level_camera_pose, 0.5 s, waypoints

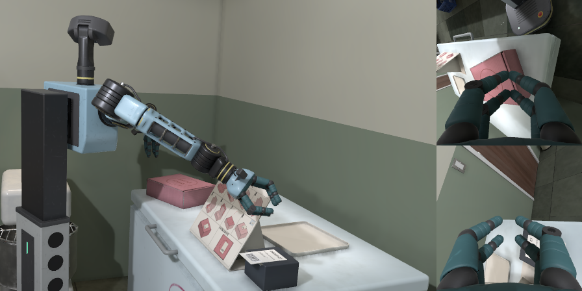R 168 374 1249, 84 50 -22, -55 72 -43, 19, tips 19 -18 131, 19 18 131, -19 18 131, -19 -18 131. L -277 442 2191, 19 82 -54, -28 57 77, 0, tips 18 6 131, 19 -7 130, -19 -5 131, -19 8 130. Base. Camera 612, 1 17 99, 100 -6 0
R542593562584550478445572457019t500500500i500500500m500500500r500500500 L431611798519582446472557577000t500500500i500500500m500500500r500500500 B500500500

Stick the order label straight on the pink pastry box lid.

R519619564568568528437573474020 Lt500499499i500503498m500503498r500496498
